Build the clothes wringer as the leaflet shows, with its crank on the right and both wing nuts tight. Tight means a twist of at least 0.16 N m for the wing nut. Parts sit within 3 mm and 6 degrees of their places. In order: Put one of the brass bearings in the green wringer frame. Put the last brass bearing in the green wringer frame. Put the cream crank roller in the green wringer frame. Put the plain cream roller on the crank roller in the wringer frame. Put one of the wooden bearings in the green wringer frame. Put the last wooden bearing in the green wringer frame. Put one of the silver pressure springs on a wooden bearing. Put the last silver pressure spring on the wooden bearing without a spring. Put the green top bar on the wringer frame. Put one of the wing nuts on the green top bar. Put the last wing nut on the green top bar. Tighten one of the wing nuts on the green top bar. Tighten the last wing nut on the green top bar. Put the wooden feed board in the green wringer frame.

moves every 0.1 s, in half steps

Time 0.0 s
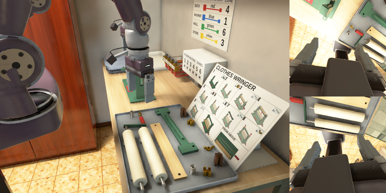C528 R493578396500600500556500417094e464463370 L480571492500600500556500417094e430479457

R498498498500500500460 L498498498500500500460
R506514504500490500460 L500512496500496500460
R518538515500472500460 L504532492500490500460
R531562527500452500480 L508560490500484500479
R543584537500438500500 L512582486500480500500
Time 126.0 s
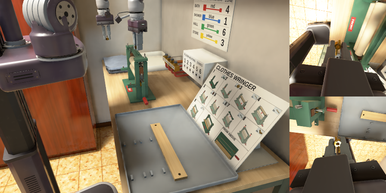C528 R490562484500600500553500415016e464461437 L443562544500600500598500520016e418449508

hold
hold
hold
B501503498
B503511492
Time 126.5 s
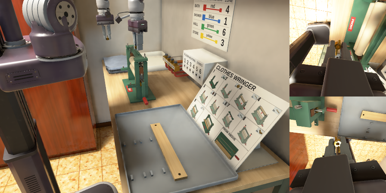C528 R490562484500600500553500415016e464461437 L443562544500600500598500520016e419449509

B507523484
B511535476
B514545470
B516552465
B518556462
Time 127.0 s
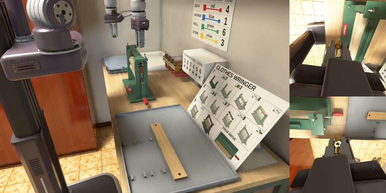C528 R492562498500600500543500410016e462461452 L452562563500600500600500509016e423449527

B518557461
B518556461
B516551464
B514544470
B511534477
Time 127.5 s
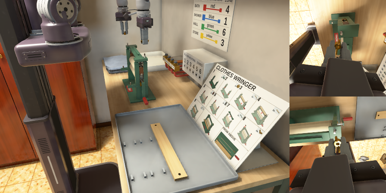C528 R498562514500600499531499405016e461460472 L466562584500600500600500496016e433449552

R498496492 B507523484
B503511492
hold
hold
L498498496
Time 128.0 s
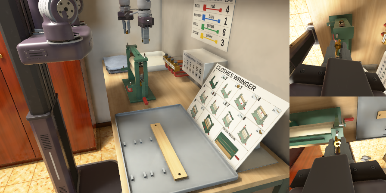C528 R499562515500600500529500404016e462460476 L469562585500600500600500494016e436449557

hold
hold
hold
hold
hold
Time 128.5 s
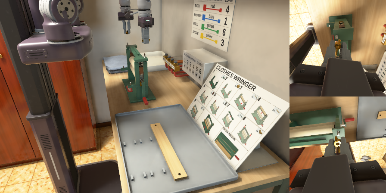C528 R499562516500600500529500404016e462460477 L469562586500600500600500494016e436449558

hold
R486508498 L496508486
R476518501 L495518480
R482514499 L496514486
L496504494500498500500
